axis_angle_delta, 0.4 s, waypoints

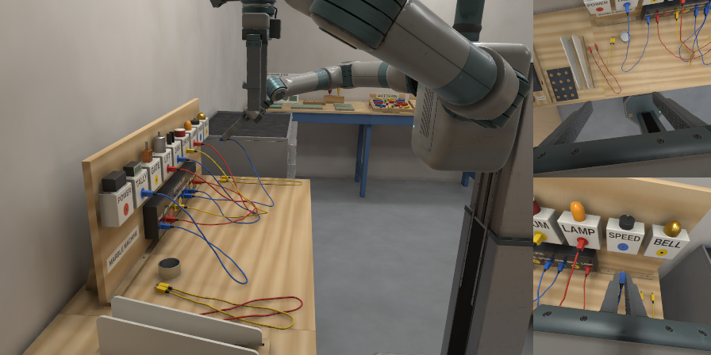R 721 -450 220, 71 -1 -71, -2 -100 0, 12. L 530 227 457, 0 0 -100, 0 -100 0, 128. Base. Camera 439 1114 583, 8 -95 -31, -100 -8 1

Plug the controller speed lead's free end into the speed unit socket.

right position: 1.0 0.2 0.5; rotation: 0.06 0.31 0.95 0.5; gripper: 0.0
left position: 0.1 0.0 -0.1; rotation: -0.84 0.55 -0.03 0.1
base: 0.0 0.0 0.0
